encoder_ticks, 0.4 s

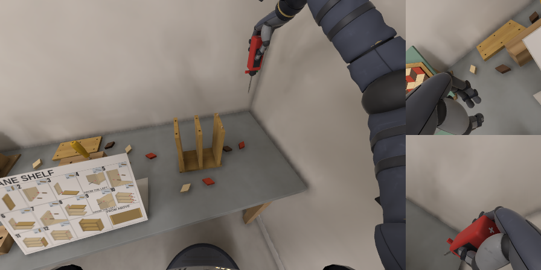R joints 101 28 -65 59 73 -84 15, 702 -198 483, 0 0 -100, 97 25 0, 34, tips 25 29 122, 23 79 125, 4 78 125, -12 65 120, -27 73 109. L joints 95 107 -112 66 118 -42 -38, 306 775 167, 0 0 -100, -96 -28 0, 16, tips 15 -32 124, 24 -62 125, 6 -62 125, -10 -41 66, -21 -39 60. Torso joints 779. Base. Head 0 47. Camera 130 0 670, 68 0 -73, 0 -100 0
3195,2364,1303,2720,2874,1088,2218,34,25,29,122,23,79,125,4,78,125,-12,65,120,-27,73,109,3133,3267,778,2795,3391,1565,1617,16,15,-32,124,24,-62,125,6,-62,125,-10,-41,66,-21,-39,60,779,0,0,2048,2048,2583

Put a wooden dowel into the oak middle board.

3196,2364,1304,2720,2874,1087,2219,19,26,75,94,20,42,114,5,66,122,-12,65,120,-27,73,109,3126,3295,628,2779,3427,1738,1729,16,15,-31,124,24,-62,125,6,-63,125,-10,-41,66,-21,-39,59,779,0,0,2048,2047,2583
